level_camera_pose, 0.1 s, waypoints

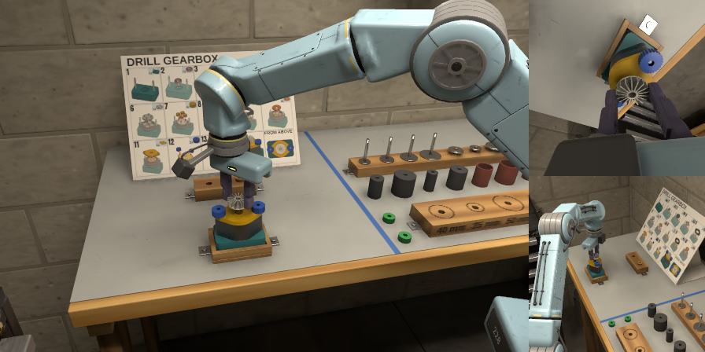R -57 392 613, 0 100 0, 82 0 -57, 37. Base. Camera 506, 1 50 87, 100 -1 0
R486598403500600500582500443037 B500500500

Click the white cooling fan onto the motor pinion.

R486598403500600500583500444000
